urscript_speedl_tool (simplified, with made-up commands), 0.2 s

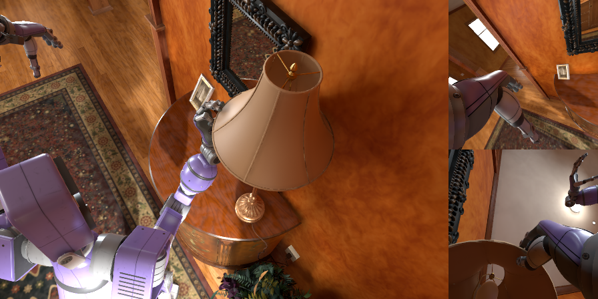R 15 643 495, 49 -83 -25, -74 -55 38, 9, tips 15 34 124, 23 58 125, 6 57 125, -10 40 63. L -474 611 639, 0 100 0, -20 0 -98, 96, tips 15 12 123, 21 -106 124, 4 -106 125, -13 -107 122. Camera 1246, 3 87 50, 100 -3 0

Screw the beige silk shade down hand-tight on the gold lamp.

right: speedl(in_tool([0.000, 0.000, 0.000, 0.00, 0.00, 0.00]), a=5)
right: rq_move(209)
right: set_thumb([0.000, 0.000, 0.000])
right: set_index([0.000, 0.000, 0.000])
right: set_middle([0.000, 0.005, 0.000])
right: set_ring([0.000, 0.000, 0.005])
left: speedl(in_tool([0.000, 0.000, 0.000, 0.00, 0.00, 0.00]), a=5)
left: rq_move(0)
left: set_thumb([0.000, 0.000, 0.000])
left: set_index([0.000, 0.000, 0.000])
left: set_middle([0.000, 0.000, 0.000])
left: set_ring([0.000, 0.000, 0.000])
